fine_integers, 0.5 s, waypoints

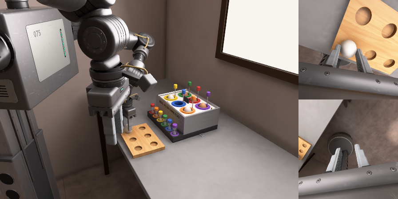R 420 -300 1186, 0 0 -100, -9 -100 0, 33. L 313 244 854, 0 0 -100, 68 -73 0, 39. Base. Camera 547 -690 1459, -11 90 -43, 99 12 -2
41979,-29955,118601,-31354,1378,-68,3285,31336,24396,85368,-29253,-11438,-84,3917,0,0,0

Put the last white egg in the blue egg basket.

41934,-29982,118515,-31350,1378,-77,3285,32329,24514,89368,-29185,-11551,-15,3512,-1,0,3
